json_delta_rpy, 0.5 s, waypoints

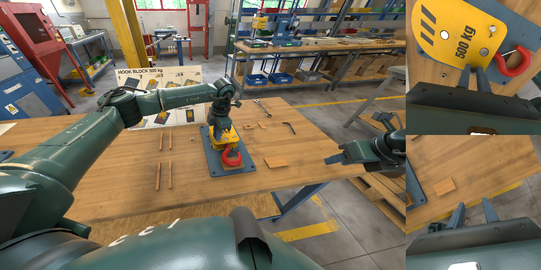R 456 -321 993, 39 8 -92, 21 -98 1, 40. L 533 68 937, 1 3 -100, -83 -56 -3, 16. Base. Head 14 43. Camera 109 21 1338, 71 18 -68, 25 -97 0

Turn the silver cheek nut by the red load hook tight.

{"right": {"position": {"x": 0.3, "y": 0.1, "z": -0.2}}, "left": {"position": {"x": 1.3, "y": 1.3, "z": -0.1}, "rotation": {"roll": -0.6, "pitch": 2.2, "yaw": -66.8}, "grip": 0.11}, "base": {"forward": 0.0, "left": 0.1, "turn_left": 0.0}}
